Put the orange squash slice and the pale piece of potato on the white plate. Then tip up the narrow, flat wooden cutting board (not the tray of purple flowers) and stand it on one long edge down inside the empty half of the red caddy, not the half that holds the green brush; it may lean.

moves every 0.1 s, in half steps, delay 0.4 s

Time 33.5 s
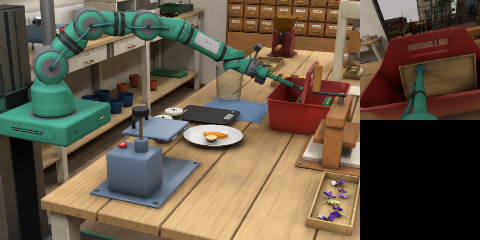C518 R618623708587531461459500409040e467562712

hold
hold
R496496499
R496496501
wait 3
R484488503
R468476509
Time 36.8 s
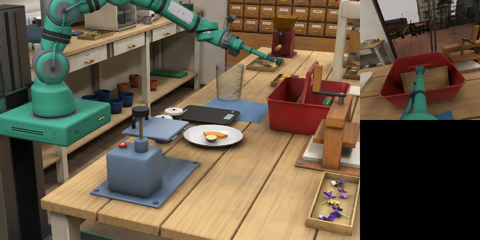C518 R592596707587531461459500409040e443531707

done
